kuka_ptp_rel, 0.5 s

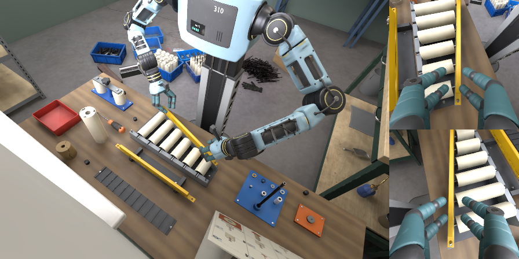R joints -4 50 -41 134 44 -60 68, 292 -68 873, 15 55 -82, 97 -26 0, 27, tips 19 -21 131, 19 22 131, -19 20 131, -19 -20 131. L joints 19 61 -41 105 93 -71 10, 370 204 876, -14 -55 -82, -97 25 0, 28, tips 19 22 131, 19 -22 131, -19 -18 131, -19 17 130. Torso joints 769. Base. Camera 767 350 1555, -53 -29 -80, -56 83 7

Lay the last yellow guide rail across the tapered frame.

R: PTP_REL {A1 20.55, A2 -9.87, A3 -0.25, A4 -22.01, A5 15.29, A6 -10.15, A7 -16.58}
R: SET_middle({middle_x 0.0, middle_y 1.1, middle_z 0.0})
L: PTP_REL {A1 16.19, A2 -16.35, A3 -2.72, A4 -26.50, A5 -4.14, A6 -4.86, A7 0.19}
L: GRIP(27.7)
L: SET_middle({middle_x 0.0, middle_y -1.7, middle_z 0.2})
L: SET_ring({ring_x 0.0, ring_y 0.9, ring_z 0.6})
SET_torso({t1 1.3})
